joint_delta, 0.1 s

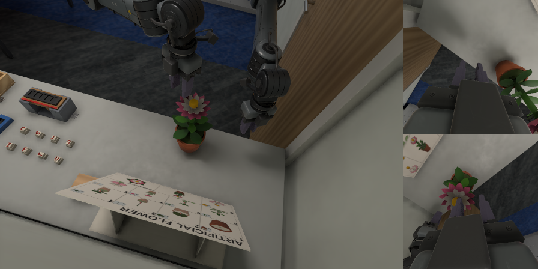R joints -13 5 -40 122 -14 -108 102, 245 -22 288, 0 0 -100, -75 -67 0, 38. L joints -21 3 -11 108 16 -87 7, 300 207 161, 0 0 -100, 20 -98 0, 26. Torso joints 706. Base. Camera 671 -39 731, -52 13 -85, 7 99 11

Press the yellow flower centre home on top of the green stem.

R426544548570490516471500 L500501499501501499501500 B500500500
